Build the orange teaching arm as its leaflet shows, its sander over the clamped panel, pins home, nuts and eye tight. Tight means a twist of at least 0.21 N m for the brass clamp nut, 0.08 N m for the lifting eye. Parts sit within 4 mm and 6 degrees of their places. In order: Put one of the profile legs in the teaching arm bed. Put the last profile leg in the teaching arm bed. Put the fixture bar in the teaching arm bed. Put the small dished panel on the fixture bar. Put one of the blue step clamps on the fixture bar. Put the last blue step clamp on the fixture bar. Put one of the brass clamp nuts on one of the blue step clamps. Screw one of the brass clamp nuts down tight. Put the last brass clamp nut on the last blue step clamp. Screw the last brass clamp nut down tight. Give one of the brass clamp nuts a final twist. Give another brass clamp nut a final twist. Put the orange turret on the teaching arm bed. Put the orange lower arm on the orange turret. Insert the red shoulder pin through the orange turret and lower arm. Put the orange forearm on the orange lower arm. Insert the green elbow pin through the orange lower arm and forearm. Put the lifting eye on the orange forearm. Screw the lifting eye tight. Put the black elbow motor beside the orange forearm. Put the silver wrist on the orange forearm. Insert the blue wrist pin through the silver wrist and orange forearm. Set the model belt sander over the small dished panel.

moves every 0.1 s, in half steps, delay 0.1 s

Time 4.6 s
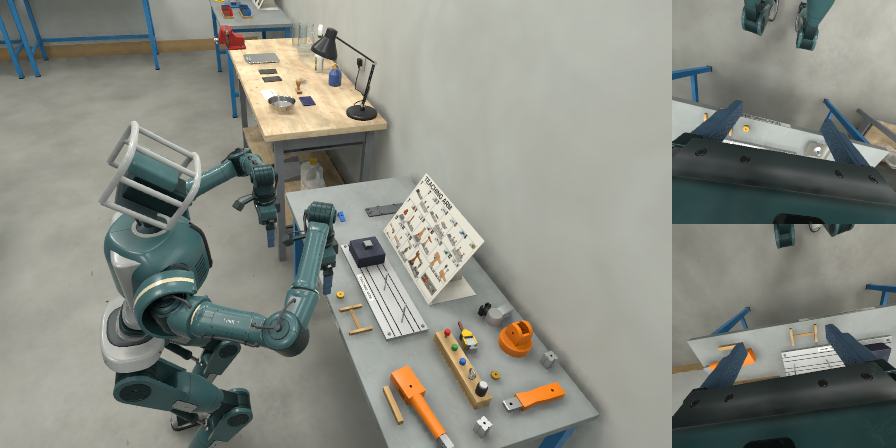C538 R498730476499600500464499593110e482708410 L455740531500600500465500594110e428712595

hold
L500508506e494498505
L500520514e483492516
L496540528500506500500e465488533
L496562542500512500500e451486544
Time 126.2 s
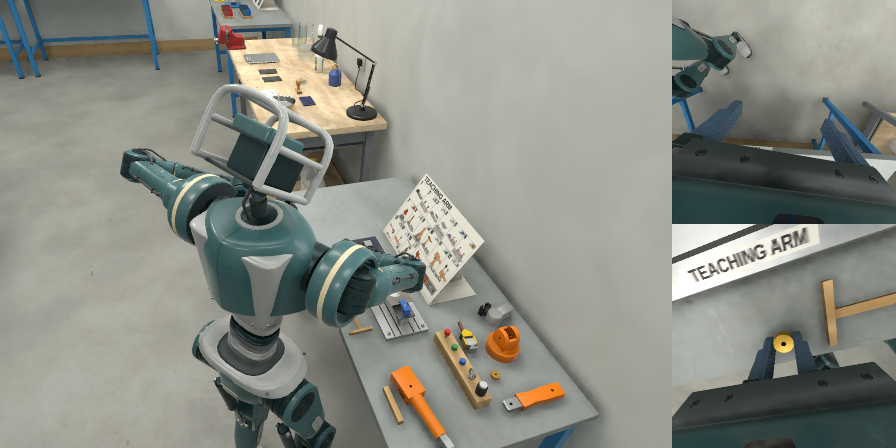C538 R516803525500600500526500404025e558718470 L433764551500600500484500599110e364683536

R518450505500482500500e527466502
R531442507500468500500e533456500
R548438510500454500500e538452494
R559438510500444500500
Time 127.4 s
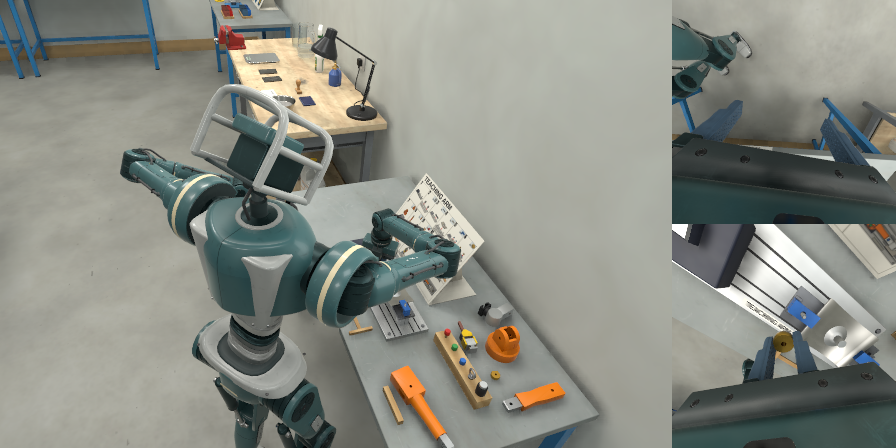C538 R547774531500600500594500465025e576697464 L433764551500600500484500599110e364683536

R534500507500486500500
R517508503501494499500
hold
R501504499
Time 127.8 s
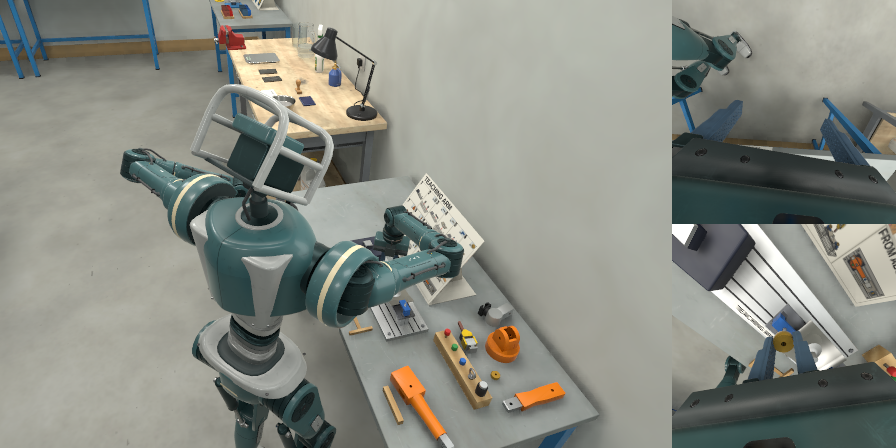C538 R555773532499600500598501478025e576696463 L433764551500600500484500599110e364683536

hold
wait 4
R500502500499500501500
R500504500496500501500
R500508500
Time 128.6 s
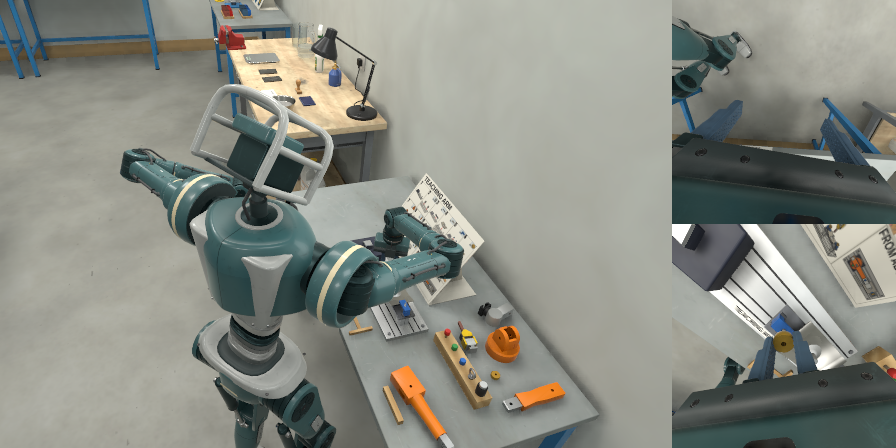C538 R555773532499600500598501478025e576696463 L433764551500600500484500599110e364683536

R500510500
R500512500
R500512500
R500512500e497498506
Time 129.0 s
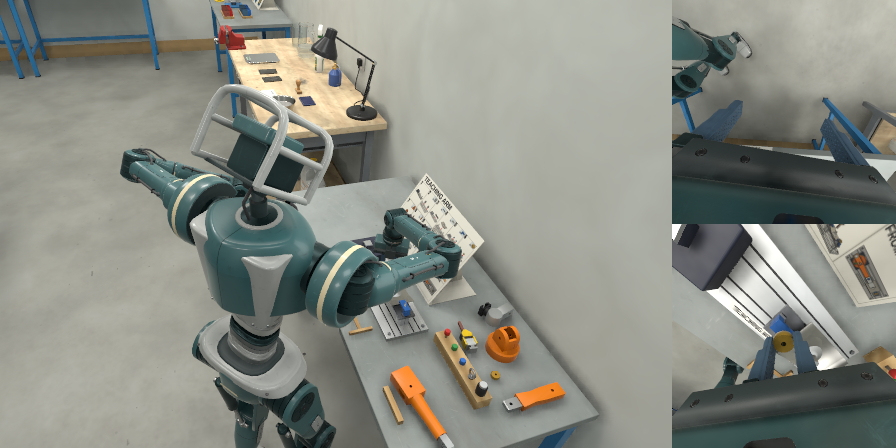C538 R555775532499600498598500478025e576697464 L433764551500600500484500599110e364683536

R500512500
R500510500
R499512499
R500510500
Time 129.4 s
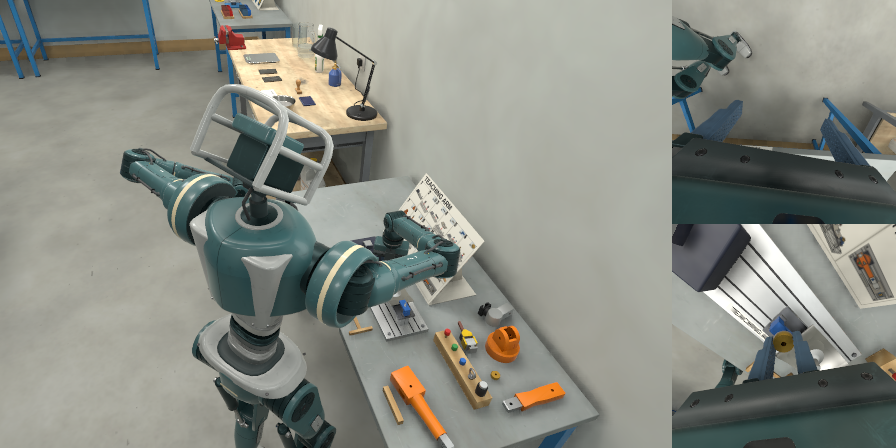C538 R555778532499600498598500478025e575697465 L433764551500600500484500599110e364683536

R500500500
hold
hold
hold
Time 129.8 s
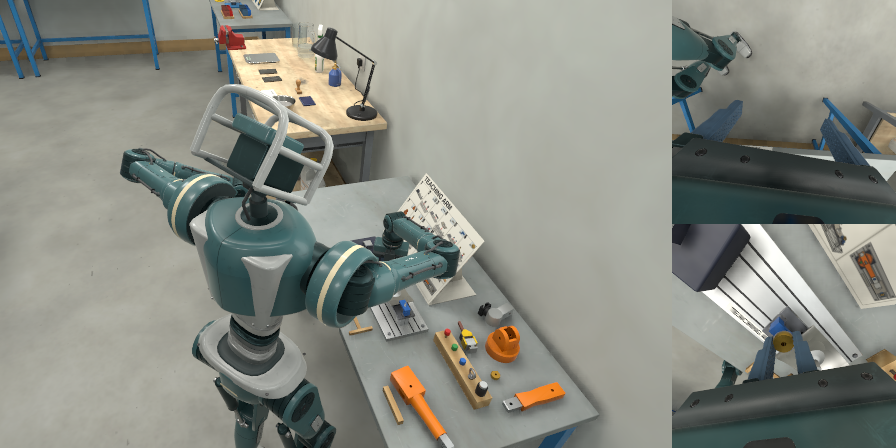C538 R555778532499600498598500478025e575698464 L433764551500600500484500599110e364683536

hold
hold
R500500500500546500500
R500502500500592500500
R500502500500614500500
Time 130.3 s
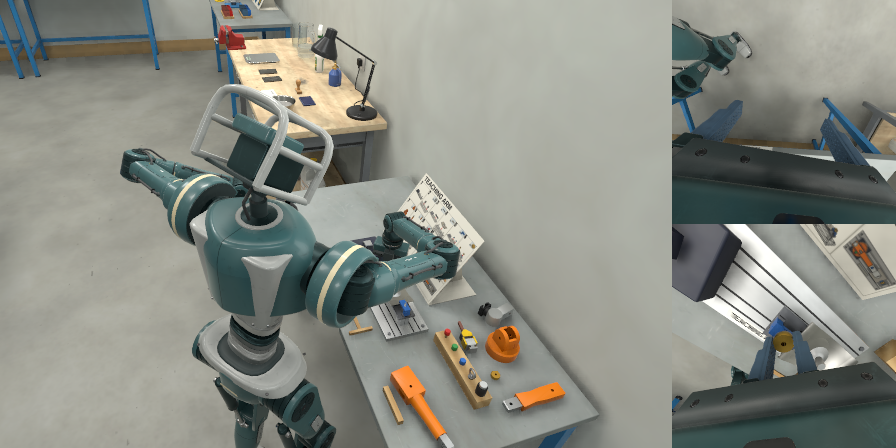C538 R555778532499600499591500458025e575698464 L433764551500600500484500599110e364683536

R500502500497616500500e497506500
R500502500497616500500
R501502499499616499500e499504501
R501502499499616499500
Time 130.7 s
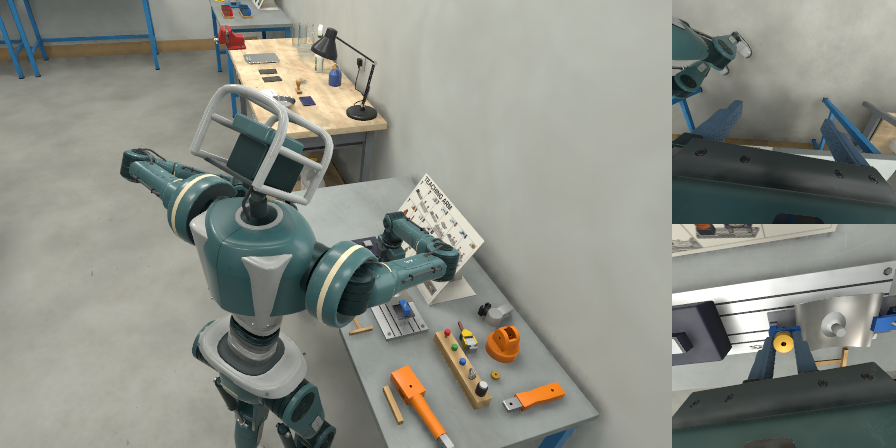C538 R555778532499600499530499405025e575700464 L433764551500600500484500599110e364683536

R501502499497616500500
R503502497497616500500e499504499
R503502497497616500500
R502502496497616500500
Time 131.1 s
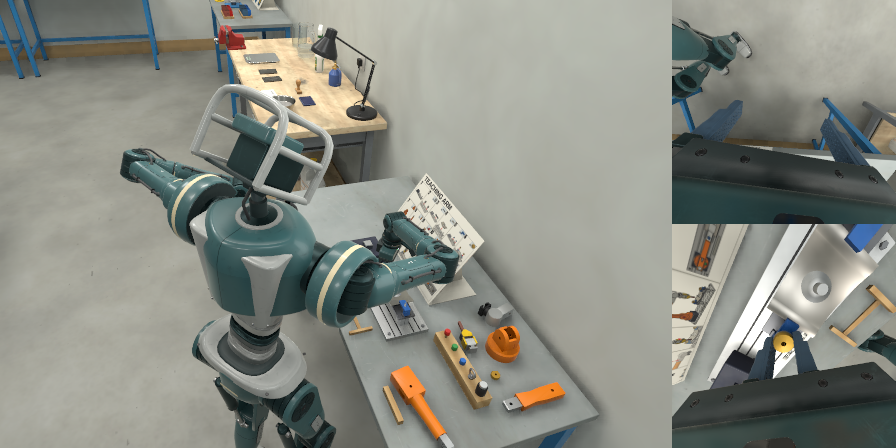C538 R555778533499600499441499419025e574701463 L433764551500600500484500599110e364683536

R502502496497618500500
R502502496497618500500e499506499
R500502494497616500500
R500502494497616500500
